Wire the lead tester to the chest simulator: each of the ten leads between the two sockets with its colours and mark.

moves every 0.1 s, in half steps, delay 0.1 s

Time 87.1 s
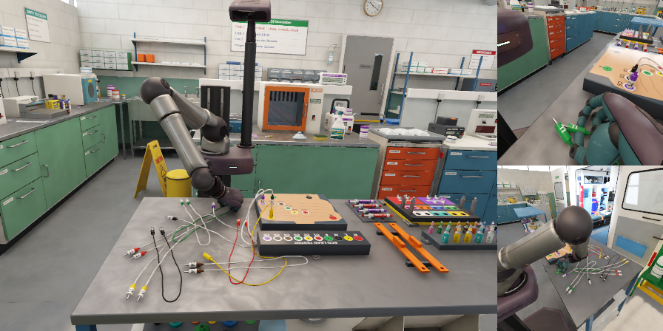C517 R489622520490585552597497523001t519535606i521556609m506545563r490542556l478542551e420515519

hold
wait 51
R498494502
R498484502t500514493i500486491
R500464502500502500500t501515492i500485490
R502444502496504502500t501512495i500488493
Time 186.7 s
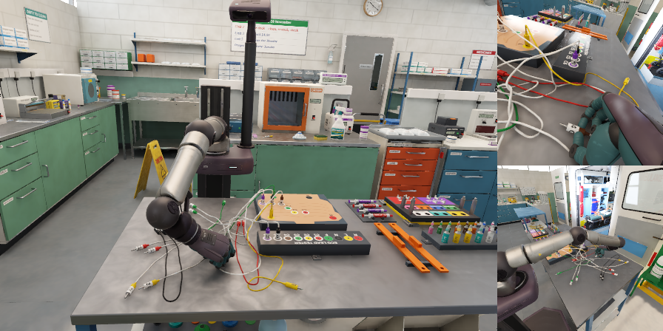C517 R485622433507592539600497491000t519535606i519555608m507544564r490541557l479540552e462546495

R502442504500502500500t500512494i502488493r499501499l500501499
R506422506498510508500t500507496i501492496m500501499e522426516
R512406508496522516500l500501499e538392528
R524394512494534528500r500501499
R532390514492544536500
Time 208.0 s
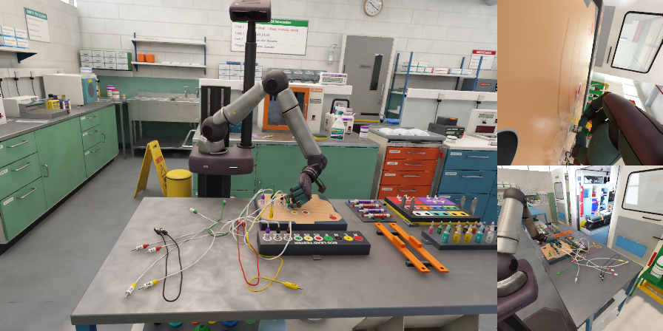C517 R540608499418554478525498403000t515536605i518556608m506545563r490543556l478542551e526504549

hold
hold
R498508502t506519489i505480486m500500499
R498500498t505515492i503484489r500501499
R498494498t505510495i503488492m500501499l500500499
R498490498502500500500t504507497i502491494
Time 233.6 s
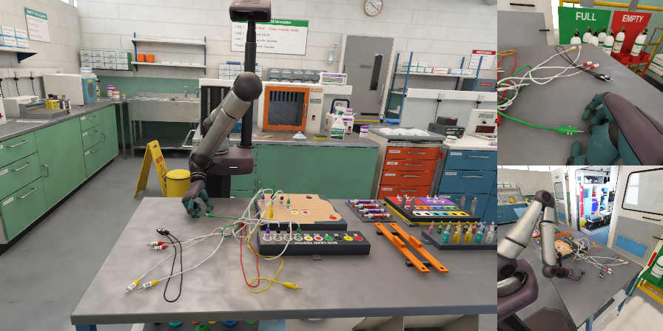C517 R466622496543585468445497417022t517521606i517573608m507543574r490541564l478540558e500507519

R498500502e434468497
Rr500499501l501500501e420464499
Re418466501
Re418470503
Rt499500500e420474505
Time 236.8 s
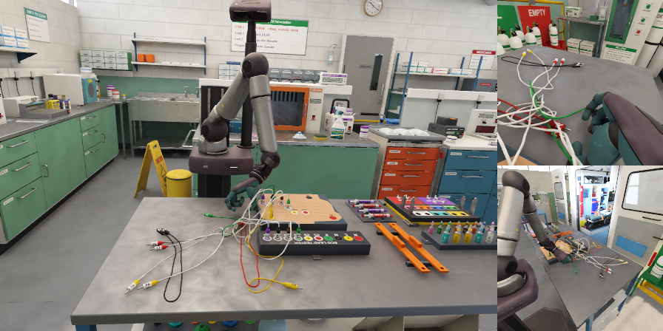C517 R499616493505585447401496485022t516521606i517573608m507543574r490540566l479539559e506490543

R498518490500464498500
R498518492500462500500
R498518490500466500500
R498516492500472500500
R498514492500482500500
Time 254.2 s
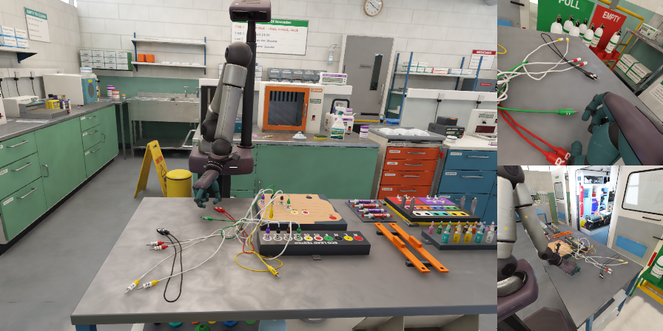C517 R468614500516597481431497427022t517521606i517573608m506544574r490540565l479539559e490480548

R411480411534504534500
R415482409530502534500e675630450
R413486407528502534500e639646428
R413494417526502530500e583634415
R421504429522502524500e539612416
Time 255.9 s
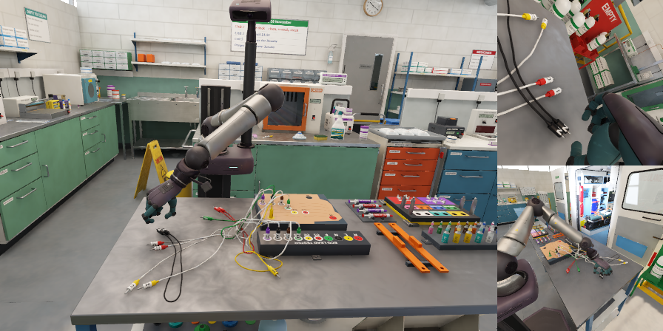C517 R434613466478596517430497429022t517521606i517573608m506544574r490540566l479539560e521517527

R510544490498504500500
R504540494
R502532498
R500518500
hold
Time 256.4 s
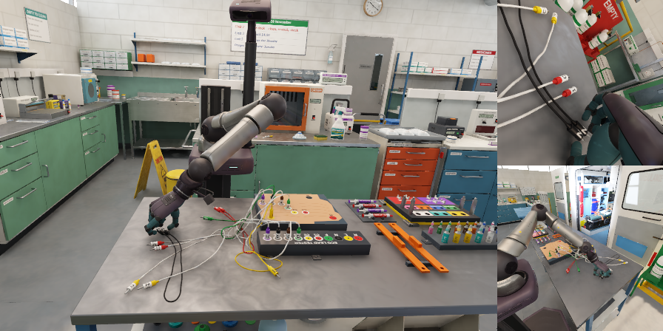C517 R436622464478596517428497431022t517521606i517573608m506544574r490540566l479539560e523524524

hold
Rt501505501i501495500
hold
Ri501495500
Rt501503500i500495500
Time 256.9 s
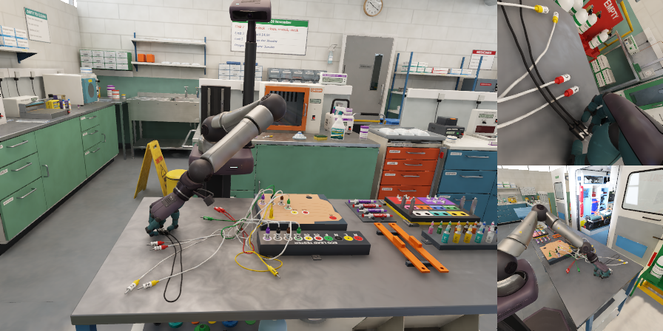C517 R437622464479596517428497431017t516524606i517569608m506544574r490540566l479539560e523525524

Ri500495500
Rt501502500i500495500
Rt501503500i501495500
Rt501504500i501495500
Rt501501500i500500501
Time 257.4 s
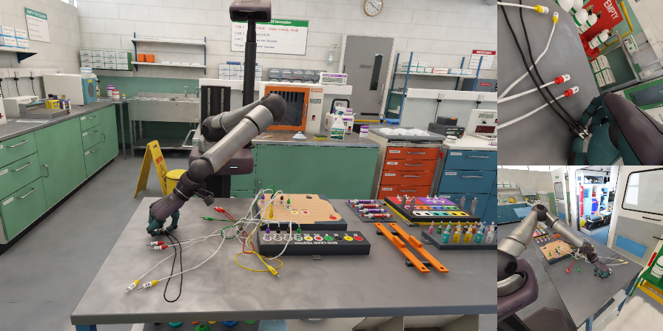C517 R436622464479596517428496431011t517527606i518562608m506544574r490540566l479539560e523525524

Rt500502499i500498499m500500499r500500499l500500499
Rt501505498i501496497m500500497r500500497l501500497
Rt501507498i501493497
Rt501505498m500500497r500500497
Rt501506498i501491497m500500497r500500497l501500497
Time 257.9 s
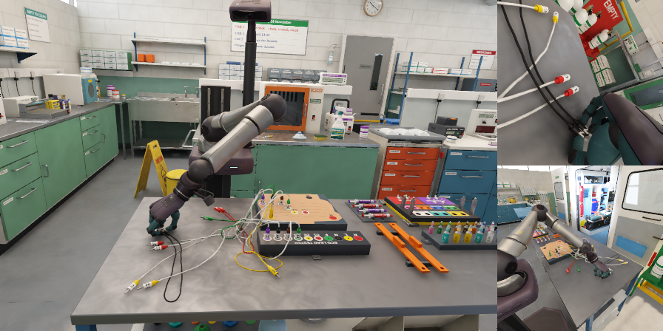C517 R437622464479596517428496431008t517529606i518562607m506544572r490540563l479539557e523525524

Rm500500497
Rm500500497r500500497
Ri501492497m500500497r500501497l500500498
hold
Rm500500497r500501497l500500498
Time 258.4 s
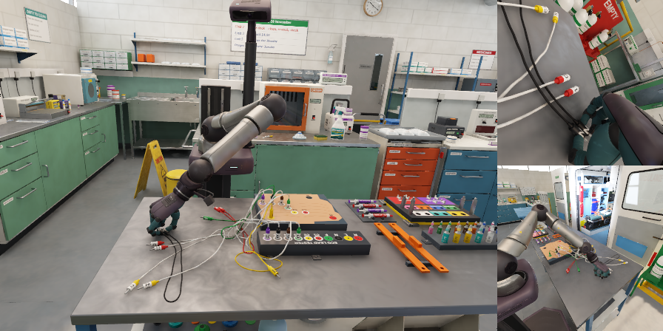C517 R437622464479596517428496430008t517530606i518563608m506544567r490540559l479539554e523525524

hold
hold
R486502522502504500500m500501498r500501499l500501499
R473500544502506502500
R459500571502512502500
R455500585502516502500t499505497r499501499l500501499
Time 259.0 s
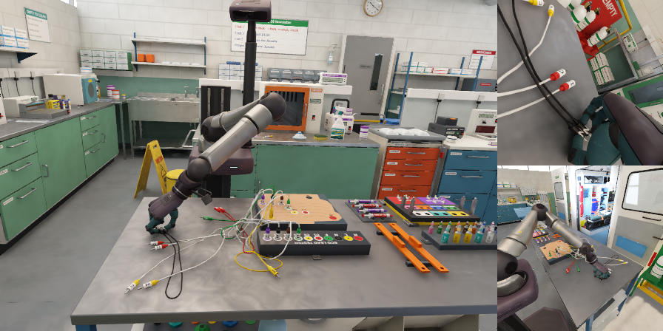C517 R433622470478596519426496433008t518530606i518563608m506545563r490541557l478540552e522523524

R455500591504520502500
R457500593506522504500t499504498i501492497r499501499l500501499
R459500595506524504500t499503498i501493497r500501499
R463500594504524504500i501492497
R465500592504522502500i501493497r500501500e502508496
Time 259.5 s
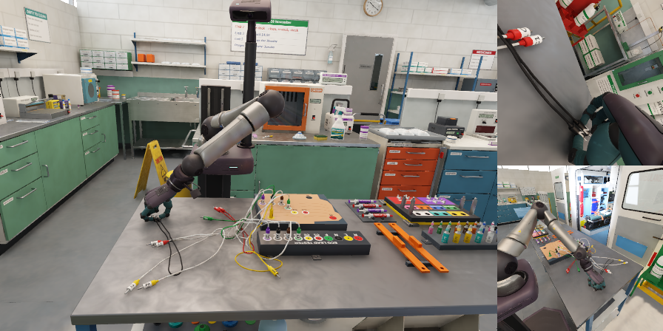C517 R424622488480595524417497445008t517530606i518563608m506545563r490543556l478542551e521521524

R469502586504518502500t499502498i501494497e496502494
R475502572504512502500t499500499i501495498l500500501e490496494
R483502556502508500500t499501499m500500501r500500501e490490496
R488502534t499502499i501493498e492496496
Rt500504498i501493497m500501500e496500496
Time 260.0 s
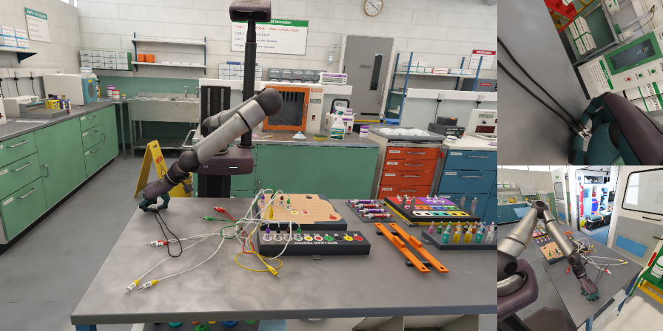C517 R419622504482594528411496454009t517529606i518563608m506545563r490543556l478542551e519520523

Ri501492497m500500499r500500499
Rt500505497i502491496l501500499
hold
hold
hold
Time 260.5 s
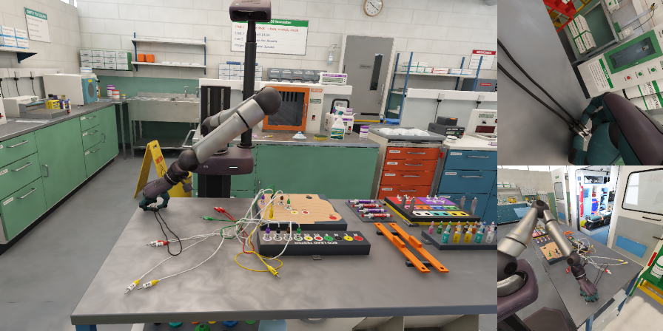C517 R418622505482594529411497455009t517530606i518563608m506545563r490543556l478542551e518519523

hold
Rt500504498i501493497
Rt500501499i500498499
Rt500499500i500501500
Rt500496501i500503500
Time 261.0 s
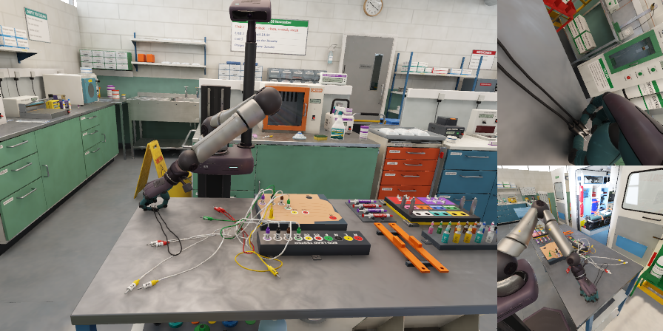C517 R418622505482594529411497455009t517530606i518563608m506545563r490543556l478542551e518519523

Rt500494500i500505500
Rt500492500i499508500m500499505r500498504l500499503
Rt499492500i498508500m500499506r500499504
Ri498507500m500500507r500498507l501498506
Rt500496501m500500506l500499503
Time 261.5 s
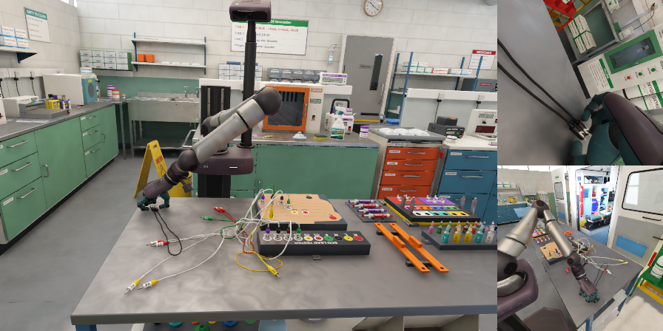C517 R418622505482594529411497455021t516521606i517572607m506544568r490541559l478540553e518519523

Rt501500501i500499500m500500506r500499506l501499505
R498498500t501504500i501494499m500499502r500500502l500500502
R500480494496502498500t501507499i501492498m500500497r500501498l501501499
R504458482490504496500t501508498i501492498m500500497r500500497l501501497
R511444456474508490500t501507498i501494498m500500497r500500497
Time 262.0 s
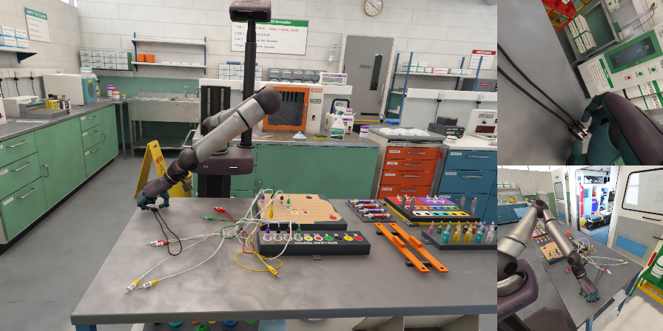C517 R419619504483595527410497456014t517526605i518567606m506544570r490541563l479540556e519517525

R519444432458514483500t500497501i499504502m500500504r500500502l500500502
R523458418444518479500l500500502
R523472418438520477500i499506502r500500503
R521484428442518481500r500500502l500500502
R517488440450518485500
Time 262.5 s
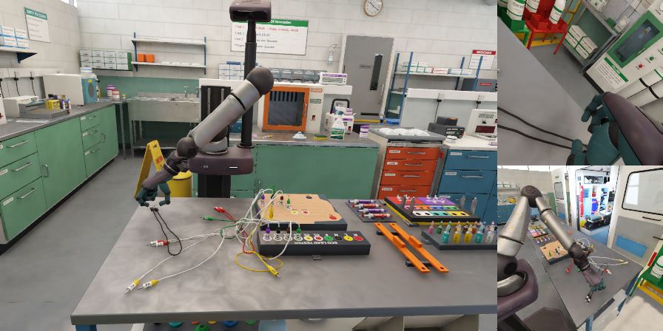C517 R424611487498600494406496467019t517523606i517570608m506544574r490541565l479540557e510502531

R515492450458516489500
R515494454460516493500l500499501
R517496446456520493500
R523496432450524493500
R531498414448530495500
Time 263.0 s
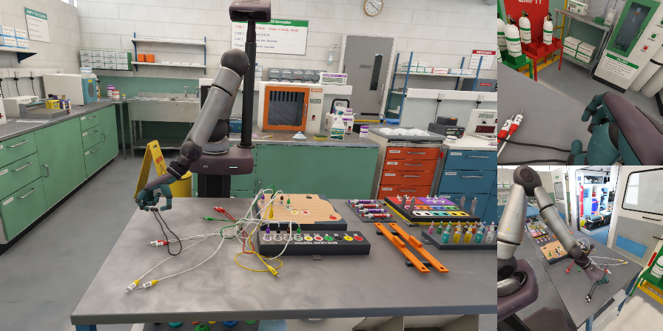C517 R429609474503592460402496483019t517523606i517571608m506544574r490541566l478539560e488488533

R535498406450534497500
R535500408460532499500
R529500420474530500500
R525500428486526502500
R523500430492524502500
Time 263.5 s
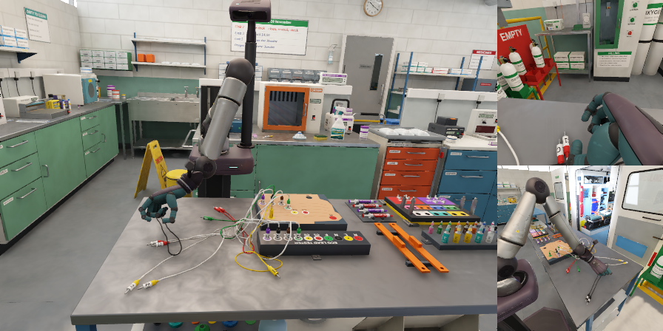C517 R436608453492575434400496508019t517523606i517571608m506544574r490541566l478539560e492496525

R523500426498524500500
R525498422504526498500
R527498420508528496500
R527498422512526496500
R525500424514524494500
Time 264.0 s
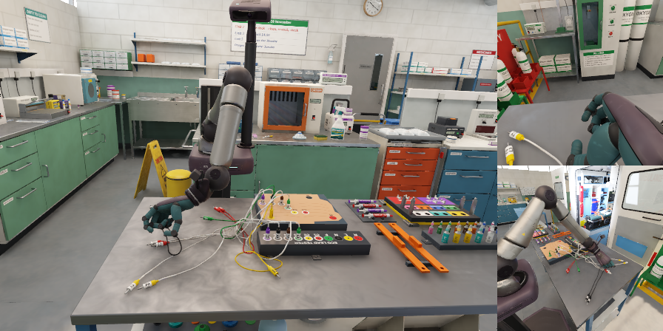C517 R443608433478576439405496530019t517523606i517571608m506544574r490541566l478539560e489505516

R523500426514520494500
R521500430512518494500
R519500432510514494500
R519502436508512494500
R517504440508510496500
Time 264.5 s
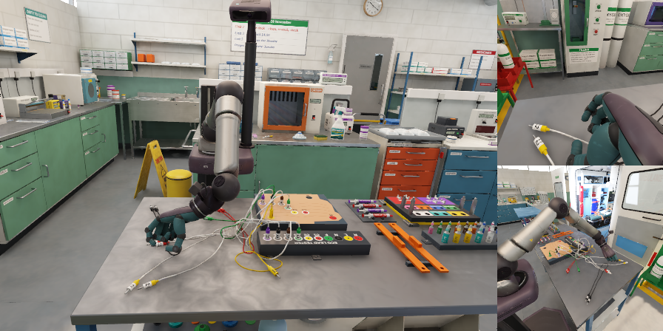C517 R448608419473582450409496542019t517523606i517571608m506544574r490541566l478539560e484514508

R513510450506508496500
R509514460504506498500
R508522472
R504526482
R502520492
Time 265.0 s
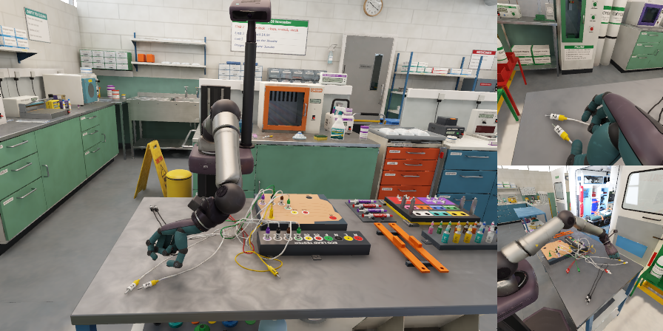C517 R451612409472585455411496546019t517523606i517571608m506544574r490541566l478539560e482529500

hold
hold
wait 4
R496498504
hold
hold
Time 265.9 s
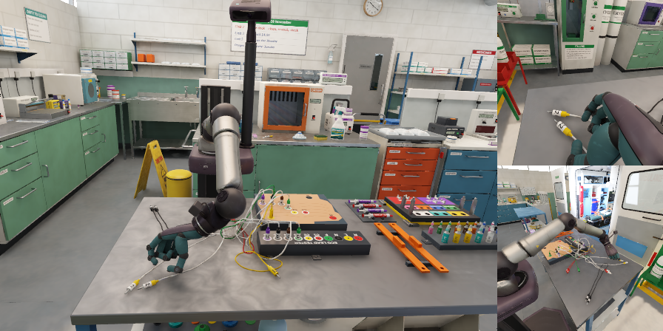C517 R452614408472585455411496546019t517523606i517571608m506544574r490541566l478539560e482532499

hold
R484512488500492498500t500505500i500495500e498518494
R474526474500486498500
R470538472500482498500
R478540480498484498500t500499500i500499500
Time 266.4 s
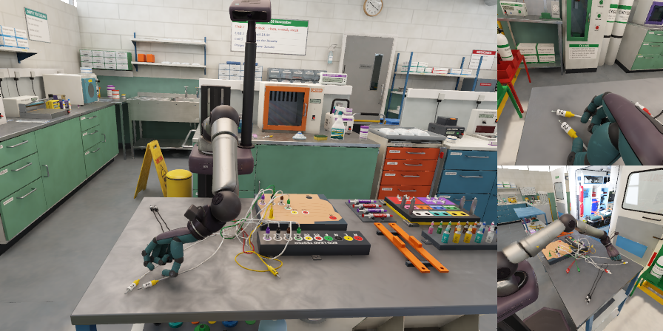C517 R449617405475585454409496542013t517527606i517567608m506544574r490541566l478539560e482534499

R486530490t500501499i500497499m500500499r500500499l501500499
R490518496t500498500i500499500m499500500r500499500l501500500
R492508496t501502499i501496499m500500499r500500499l500500499
R492508498t500501500i500499500m500500501r500500501l500500501
Rt500504499i500497499m500500499r500500499l500500499
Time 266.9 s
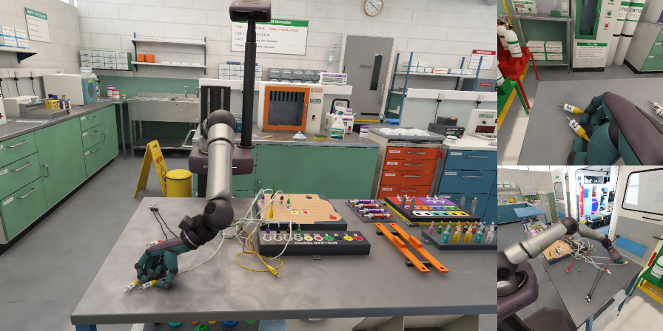C517 R447622403479585452407497536011t517528606i518564607m506544574r490540565l479539559e479537497

Rt499500501i499502501m500500501r500500501l500500501
R496504502i499503501
Rt499499502
hold
Ri500501500
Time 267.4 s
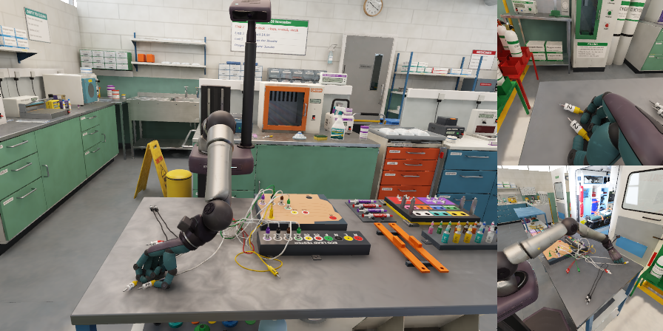C517 R446622402479585451407497536010t517529605i517566608m506544574r490540566l479539560e479538497

Rt500498502
hold
hold
Rt499498502
Ri500499500
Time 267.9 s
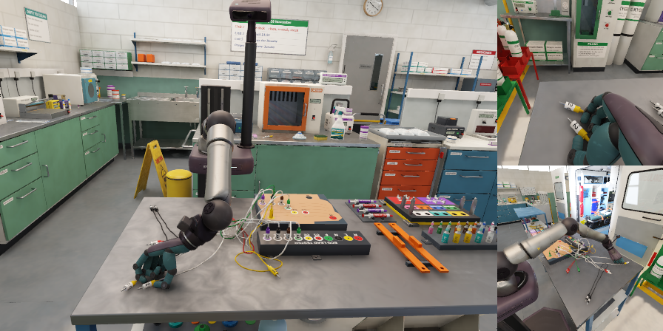C517 R446622402479585451407498536011t518529606i517567608m506544574r490540566l479539560e479538497

hold
Rt499498502
hold
Rt499503501i500495500
Rt500504500
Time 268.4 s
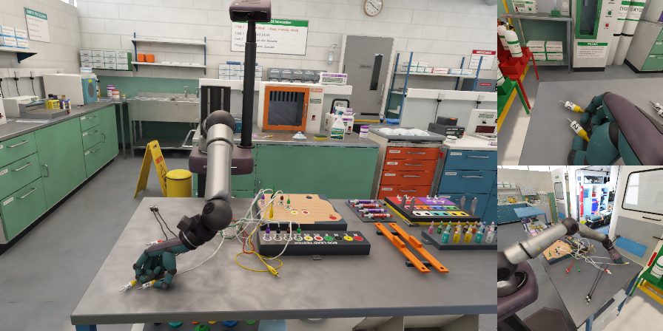C517 R446622402479585451407498536011t518529606i517566608m506544574r490540566l479539560e479538497

Ri501495500
Ri501495500
Rt499502501i501495500
Ri500495500
Rt499500500i500497499
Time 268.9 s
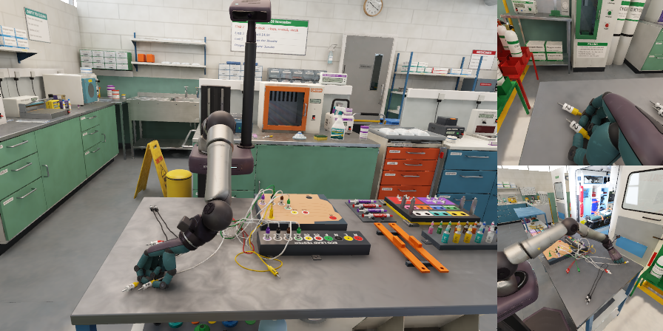C517 R446622402479585451407497536003t518533606i519559608m506544574r490540566l479539560e479538497

Rt500505498i501494497m500500497r500500498l500500498
Rt500509496i502491495r500500497l501500497
Ri502491495m500500497
Rt500508496i501491495m500500497r500500497l501501497
Ri501491495m500500497r500500497
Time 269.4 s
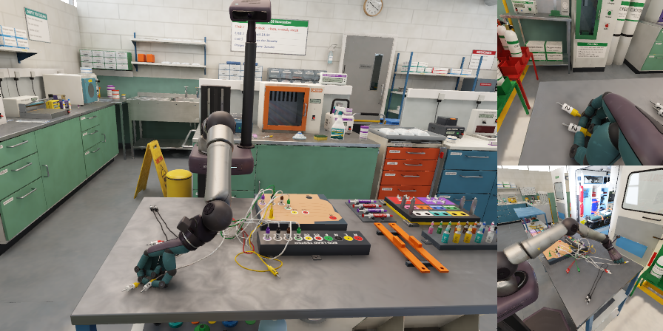C517 R446622402479585452407497536000t518535605i519556608m506544571r490540563l479539557e479538497

Rt501508497m500500497l501500498
Rm500500497r500500497l500500498
hold
Rm500500497r500501497l500500498
hold
Rm500500497r500501498l500501498
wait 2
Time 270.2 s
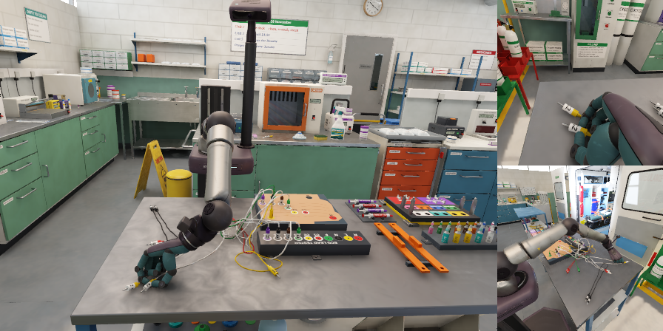C517 R446622402479585452407497536000t518535605i519556608m506544564r491541557l479541552e479538497

Rm500501499r499501499l500501499
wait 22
R500496504t501510496i502489494r500501499
R500484504t502514494i503486492
R504462506500498500500t502515493i503485491
R510438512502496500500t501511495i502488493
R526418528508486498500t501506497i502492495
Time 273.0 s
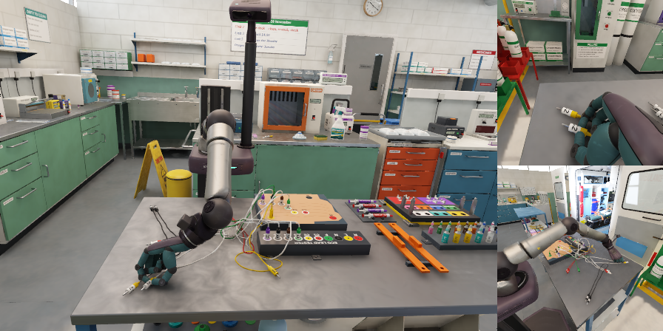C517 R446620402479585452407497536000t517536606i518556608m506545563r490543556l478542551e479536498

R545406545516476494500
R567408565524462492500t502508496i498492495e509374560
R583422579532452492500t502509495i500490494
R595442585538442494500t502511495i501489494
R595456585540438497500t502512494i502488493
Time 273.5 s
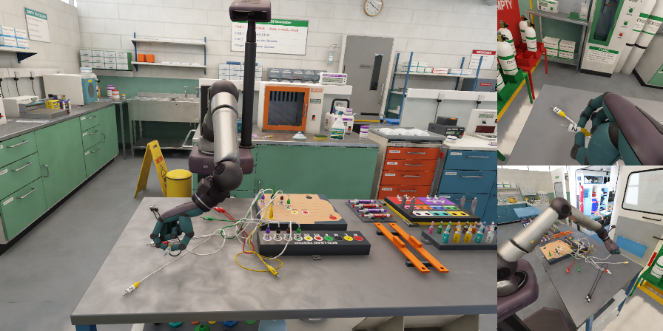C517 R460600415494593463401497510000t517535606i519556608m506545563r490543556l478542551e480507512

R593470581542436501500t502514493i503486491
R589478577542436505500t501510496i502490494
R587484573542436509500t501507497i502492495
R585486571540436513500e510472532
R585490571538434518500t501507497e518478528
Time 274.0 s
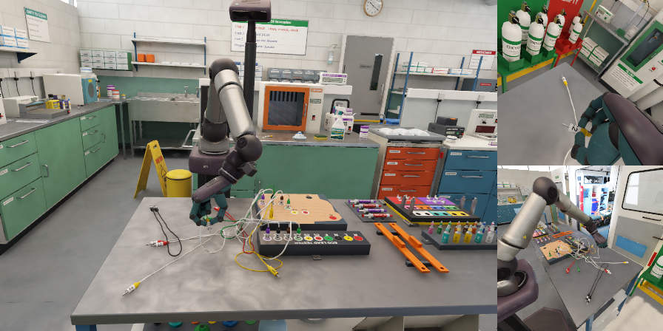C517 R481595434500600493408498460000t517535606i519556608m506545563r490543556l478542551e479494522

R585492571536434522500
R585494571534434526500
R587496571530436528500
R589496573528436532500
R591498575524436534500
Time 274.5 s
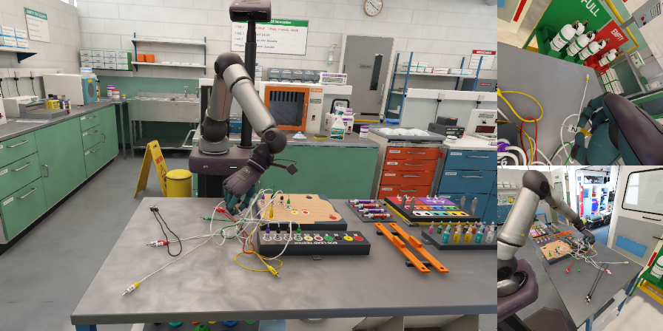C517 R498593450481597514436498423000t517535606i520556608m506545563r490543556l478542551e483491527

R593500579520436538500
R595500583516436538500
R601500591512434540500e560500531
R605500597509436540500
R611502601504440538500t500507496
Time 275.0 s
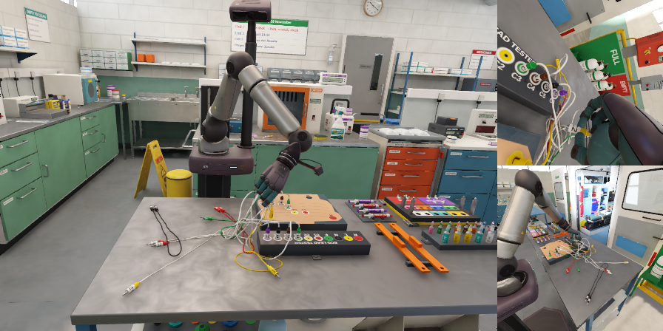C517 R518593468447584509482500402000t516535606i520556608m506545563r490543556l478542551e493490533

R609506601500446534500
R595516591498458526500
R577528575498468520500
R549538549498482512500
R526542528
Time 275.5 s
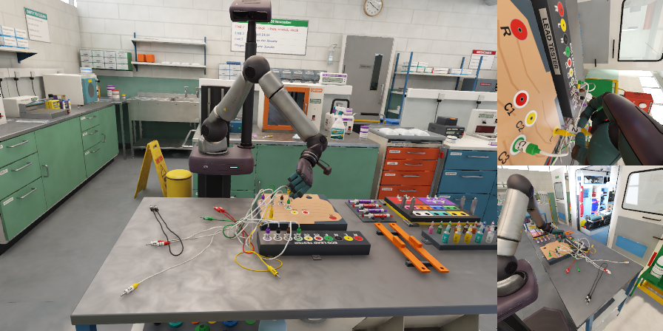C517 R539594488429569485521500402000t516535606i520555608m506545563r490543556l478542551e508493540

R508532512
R500516504500498500500
hold
hold
hold
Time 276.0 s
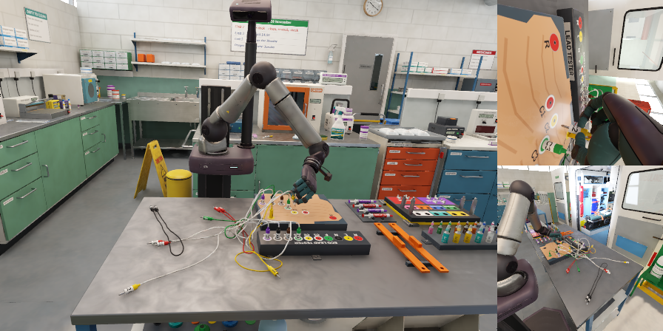C517 R543601491428567481526501403000t516535606i520555608m506545563r490543556l478542551e513497540

R500502500496500506500
R504504500492500514500
R506508500488502522500
R504508500488502524500t500507497
R504510500488502524500
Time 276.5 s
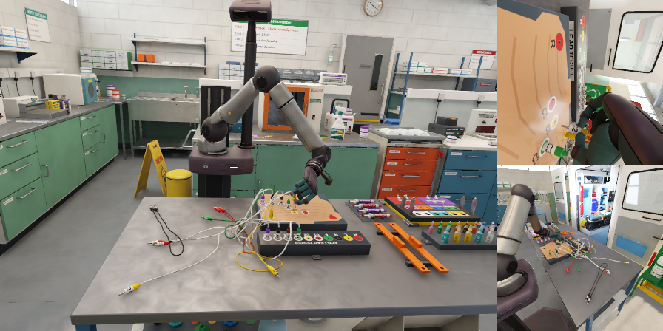C517 R544601491422559479525498403000t516535606i520555608m506545563r490543556l478542551e517501540

R502508498490500520500
R502508500
R498508500
R498508502
R498510502
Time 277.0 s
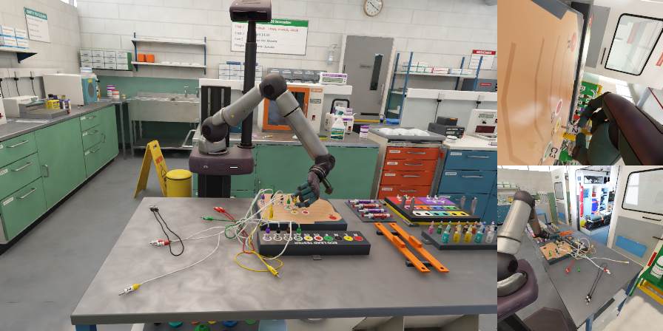C517 R544603490416549476525496403000t515535606i520555608m506545563r490543556l478542551e523507540

R498508502
R498508502
hold
hold
Rt502508496i501491494
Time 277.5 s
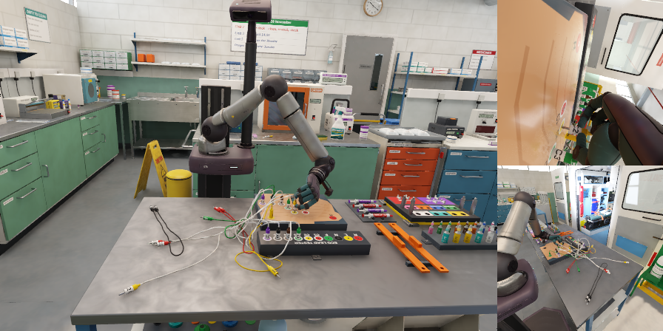C517 R544605490416549476525496403000t514535606i520555608m506545563r490543556l478542551e524508539

Rt502510495i501489493
Rt503511494i502488492
R498500502t503513493i501486491
R496490502496506492500i500489493
R494482500492512482500t503508497i502491495m500501499
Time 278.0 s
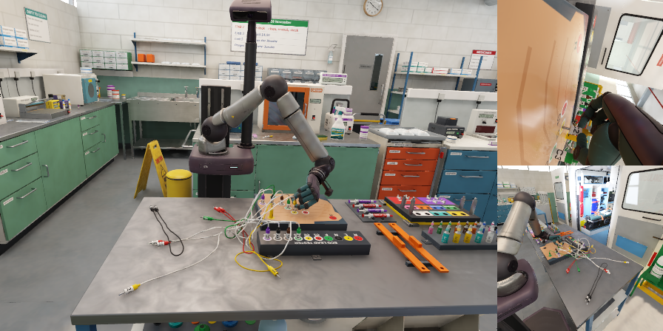C517 R544605490416549476525496403000t513535606i519555608m506545563r490543556l478542551e524509539

R490476500486518474500t502506497i501492495
R488478502484518470500i502492495
R484482502486516474500t502507497e486478508
R482486502488514478500m500500501
hold
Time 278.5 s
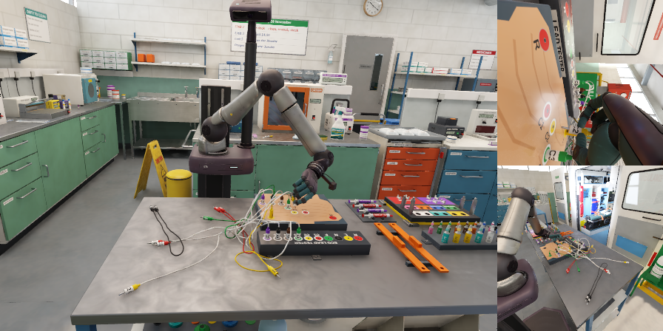C517 R542601490424562481511483402000t514535606i520555608m506546562r490543556l478542551e521504540

Rt504508497i500493496
hold
hold
hold
hold
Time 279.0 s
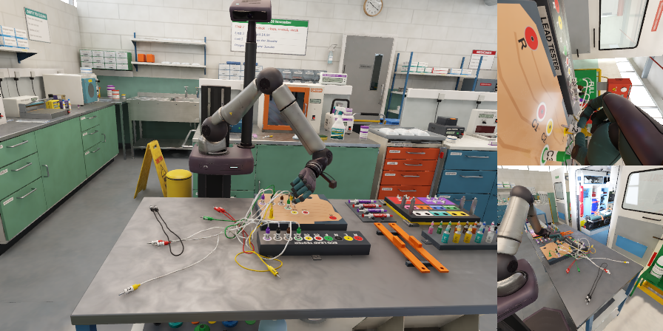C517 R541601490426565481508480402000t516535606i520555608m506546563r490543556l478542551e520502541

hold
hold
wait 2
R500502502504504506500
R502506502508506516500
R504508502512510524500
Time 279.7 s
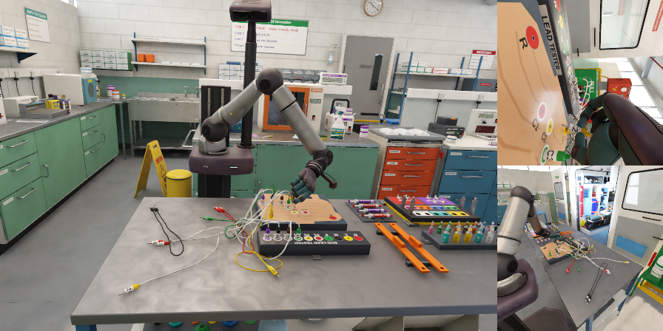C517 R541601490425563483507482402000t516535606i520555608m506546563r490543556l478542551e520503541

R504508502514510526500
R504506502514510524500
R502506502512506520500
R500508504506504512500
R498510502
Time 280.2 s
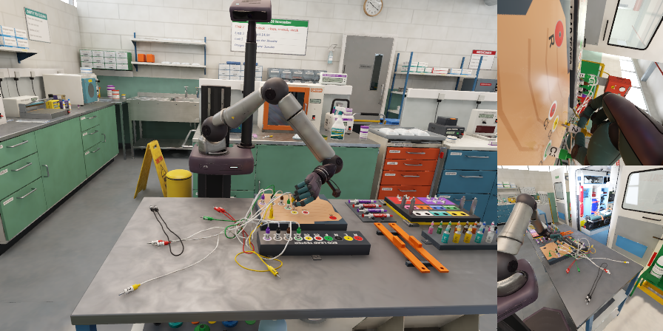C517 R542602491414550494503492400000t516535606i520555609m506546563r490543556l478542551e525511538

R498510502
R498508500
R498506502
R498506502
hold
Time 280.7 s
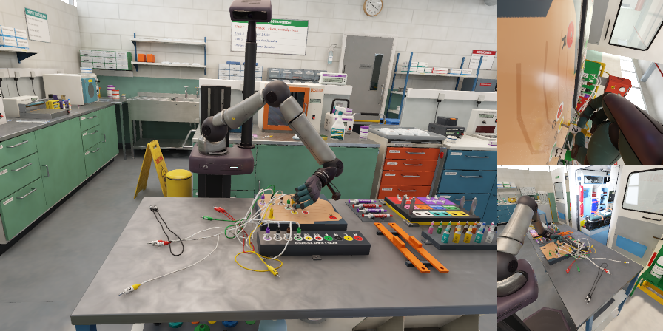C517 R542604491413549494502493400000t516535606i520555609m506546563r490543556l478542551e527513537

hold
hold
R506500502t503509496i501491495
R510502504t502512494i501488493
R510504504t503512494
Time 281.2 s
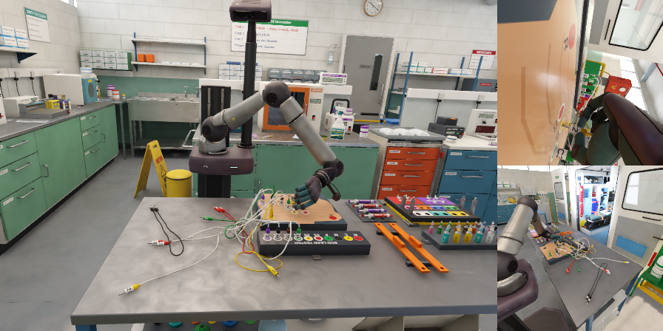C517 R543605491413549494502492400000t516535606i520555609m506546563r490543556l478542551e527514537

R504506504t503515492i501486490
R502508504t504517490i502483488
R500510506t504519488i502481486
R498512506500500496500t505521486i504479484
R498514504500498492500t506523485i506477482
